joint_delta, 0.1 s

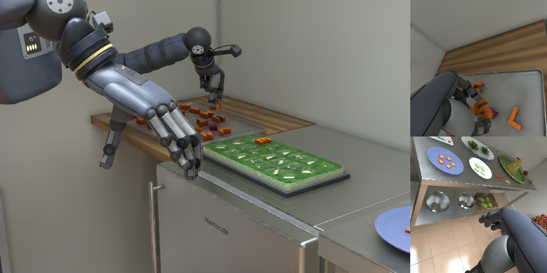R joints -6 104 2 122 75 -49 43, 473 -386 252, 0 0 -100, 100 0 0, 96, tips 15 -12 123, 21 106 124, 4 106 125, -13 107 122, -28 104 102. L joints -9 44 20 113 10 -104 74, 374 562 93, 0 0 -100, -12 -99 0, 18, tips 15 -23 124, 16 -70 125, 6 -43 65, -10 -41 58, -22 -41 52. Torso joints 773. Base. Camera 696 -1068 510, -20 93 -30, 98 21 -2

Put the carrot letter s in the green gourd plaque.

R499500501500501500500500 L545510430511516520476485t501491498i501509498m500500499r500500500l500500499 B500500500
